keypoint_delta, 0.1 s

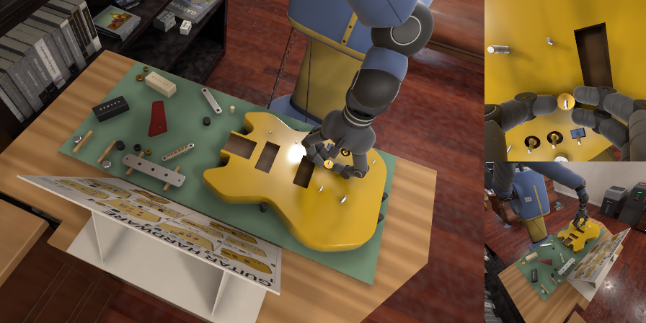R 259 656 405, 0 100 0, -77 0 64, 17, tips 0 -21 159, 15 19 160, -15 19 160. Base. Camera 716, 6 85 52, 100 -8 0

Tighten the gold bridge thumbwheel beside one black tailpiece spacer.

R500501501496499502503499496t500499500i500495500m500495500 B500500500
